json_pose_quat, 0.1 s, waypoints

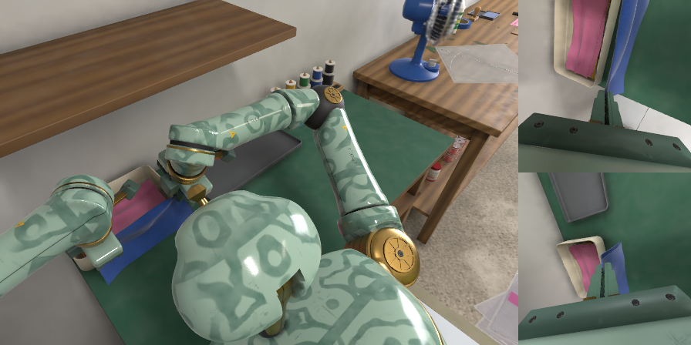R 550 -92 947, 44 0 -90, -90 0 -44, 3. L 547 94 946, 44 0 -90, -90 0 -44, 3. Base. Camera 79 126 1480, 52 -50 -69, -70 -72 0
{"right": {"position": [0.550, -0.092, 0.947], "rotation": [0.156, -0.690, 0.688, -0.160], "gripper": 0.003}, "left": {"position": [0.547, 0.094, 0.946], "rotation": [0.159, -0.688, 0.690, -0.161], "gripper": 0.003}, "base": [0.000, 0.000, 0.000]}

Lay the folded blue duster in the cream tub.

{"right": {"position": [0.563, -0.092, 0.943], "rotation": [0.145, -0.693, 0.691, -0.149], "gripper": 0.005}, "left": {"position": [0.552, 0.094, 0.947], "rotation": [0.149, -0.690, 0.692, -0.151], "gripper": 0.006}}
